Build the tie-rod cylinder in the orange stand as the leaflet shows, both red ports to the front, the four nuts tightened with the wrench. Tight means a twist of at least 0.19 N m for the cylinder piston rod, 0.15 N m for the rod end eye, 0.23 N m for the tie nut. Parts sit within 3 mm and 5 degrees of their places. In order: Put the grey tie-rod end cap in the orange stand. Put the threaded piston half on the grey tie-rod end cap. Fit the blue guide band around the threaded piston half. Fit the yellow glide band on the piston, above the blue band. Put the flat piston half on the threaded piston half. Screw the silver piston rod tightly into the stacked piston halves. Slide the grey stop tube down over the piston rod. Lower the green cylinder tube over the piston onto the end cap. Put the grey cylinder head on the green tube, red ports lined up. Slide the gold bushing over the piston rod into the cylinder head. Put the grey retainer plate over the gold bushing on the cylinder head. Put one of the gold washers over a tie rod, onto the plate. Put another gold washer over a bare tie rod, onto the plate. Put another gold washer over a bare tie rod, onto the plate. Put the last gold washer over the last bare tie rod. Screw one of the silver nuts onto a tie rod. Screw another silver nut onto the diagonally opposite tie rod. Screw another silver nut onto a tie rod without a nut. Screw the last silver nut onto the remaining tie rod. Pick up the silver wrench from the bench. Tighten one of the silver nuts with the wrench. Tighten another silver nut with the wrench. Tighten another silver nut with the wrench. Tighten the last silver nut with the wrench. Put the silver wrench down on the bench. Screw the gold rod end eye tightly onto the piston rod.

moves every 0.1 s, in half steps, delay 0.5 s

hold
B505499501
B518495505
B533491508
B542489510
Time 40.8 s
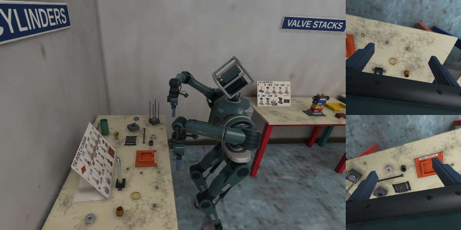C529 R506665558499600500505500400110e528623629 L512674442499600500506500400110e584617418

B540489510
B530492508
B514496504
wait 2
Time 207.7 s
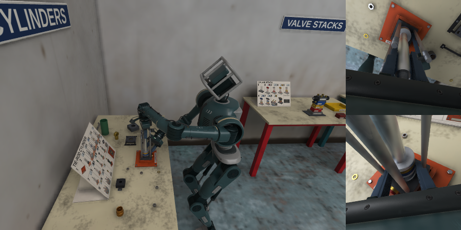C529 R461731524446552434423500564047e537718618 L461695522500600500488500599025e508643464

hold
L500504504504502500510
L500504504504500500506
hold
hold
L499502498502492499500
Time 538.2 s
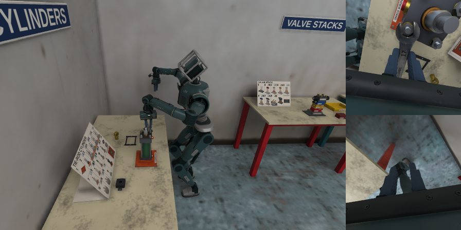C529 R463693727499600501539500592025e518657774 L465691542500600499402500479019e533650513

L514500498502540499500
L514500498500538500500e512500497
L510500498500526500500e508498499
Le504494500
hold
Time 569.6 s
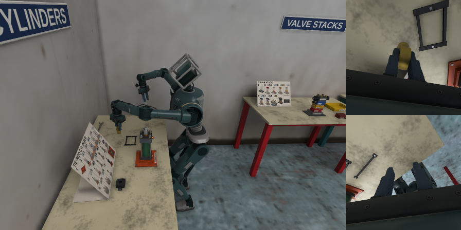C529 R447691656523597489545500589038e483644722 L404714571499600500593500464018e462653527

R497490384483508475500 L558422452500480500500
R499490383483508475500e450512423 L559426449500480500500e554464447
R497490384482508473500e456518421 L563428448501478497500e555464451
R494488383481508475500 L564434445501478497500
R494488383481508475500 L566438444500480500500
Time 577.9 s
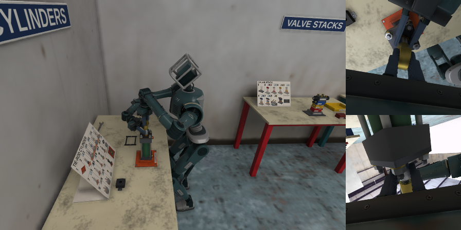C529 R463685522575517436565500576025e451670627 L462671523499600500554501584018e510647473

hold
L500498500500492500500
L500500500500452500500e506490500
L500500500500410500500
L502498499500392500500
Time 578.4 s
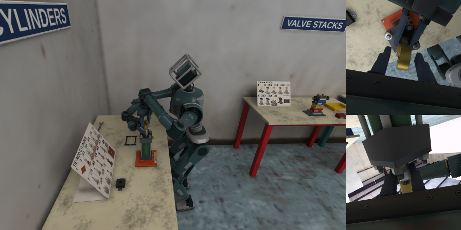C529 R463685522575516436565500576025e451670627 L462672523499600500554501584054e510647473

L501500497500388500500
L501500497500388500500e510490498
L500500500500388500500
L500500500500388500500
L500500500500388500500
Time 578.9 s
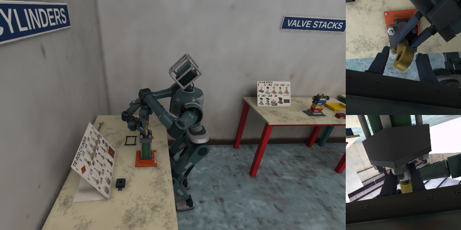C529 R463685522575517436565500576025e451670626 L462672523499600500500500600054e511646473

L502500499500386500500e507488501
L502500499500388500500
L502500499500388500500
L501500502500388500500
L501500502500388500500e507488501
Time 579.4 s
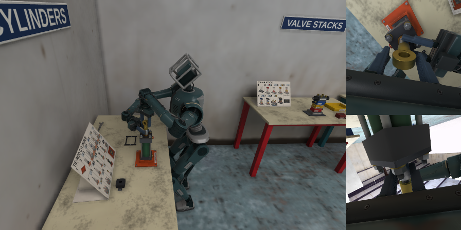C529 R463685522575516436565500576025e451670626 L462672523499600500412499548054e512644473

L501500502500388500500
L500500500500388500500
L500500500503388501500e507490501
L501500502503386501500
L501500502500386500500
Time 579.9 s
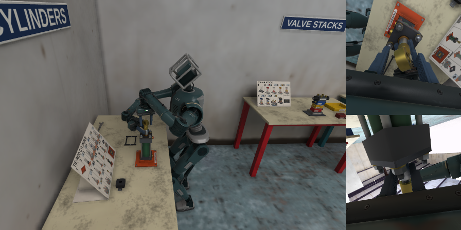C529 R463685522575517436565500576025e451670626 L463672523499600499416499446054e514641473

L500500500500388500500
L500500500500388500500e507488501
L500500500502388499500
L499498503502396499500
L498500501500436500500
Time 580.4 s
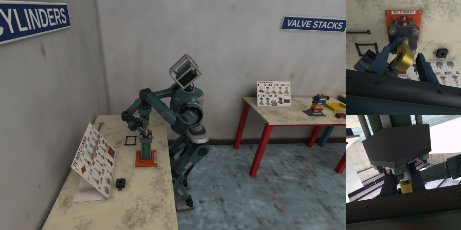C529 R463685522575517436565500576025e451670626 L463672523499600500497500400054e515639473

L500500500500478500500
hold
hold
L500500500500500500494
hold
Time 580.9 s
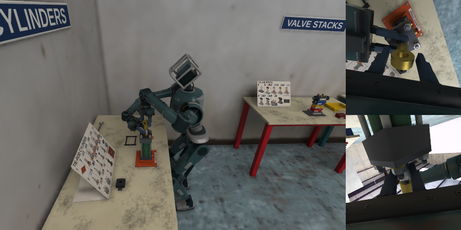C529 R463685522575516436565500576025e451670626 L463672523499600500583501445054e516637474

hold
L500500500500500500494
hold
L500500500500500500494
hold
L502500499500500500494
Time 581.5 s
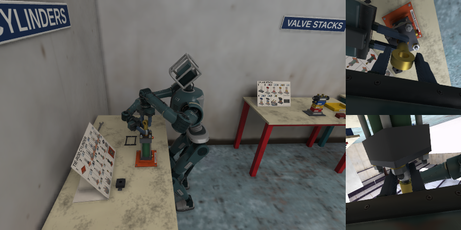C529 R463685522575517436565500576025e451670626 L463672523499600500584501446048e516637474

L502500499500508500500
L502500499500550500500e504500498
L502500499498592501500
L502500499498612501500
L501500497500616500500e497510497
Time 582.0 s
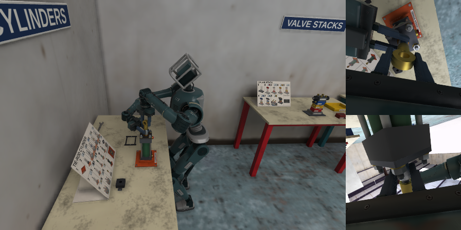C529 R463685522575517436565500576025e451670626 L463672523499600500584501446041e516637474

L501500497500614500500
L502500499500614500500
L500500500500616500500e497508499
L500500500500616500500
L500500500500616500500
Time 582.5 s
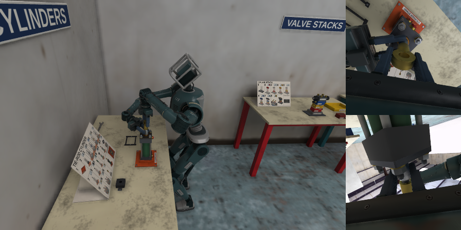C529 R463685522575517436565500576025e451670626 L463672523499600500531500405041e516639474

L500500500500614500500e498508496
L500500500500614500500
L500500500500616500500
L500500500500616500500e497508499
L500500500500614500500
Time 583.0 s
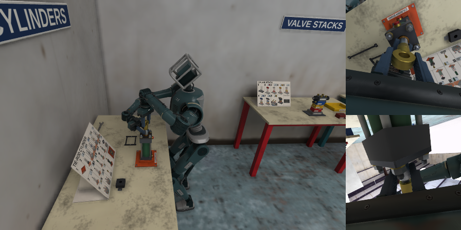C529 R463685522575517436565500576025e451670627 L463672523499600500438499422041e515641473

L501500502500614500500
L501500502500616500500e496506500
L501500502500616500500
L503500501500614500500
L503500501500614500500
